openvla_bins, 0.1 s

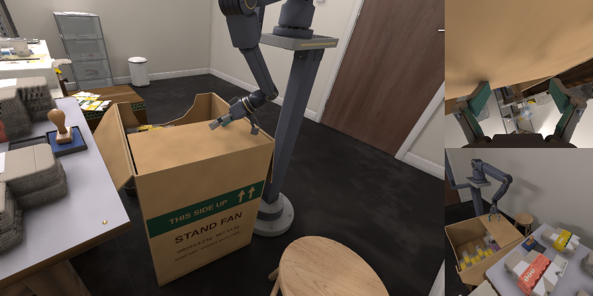R -23 -83 793, -78 46 42, -37 20 -91, 96. Camera 1059, 7 -83 -56

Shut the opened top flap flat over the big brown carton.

130 122 124 128 128 128 254
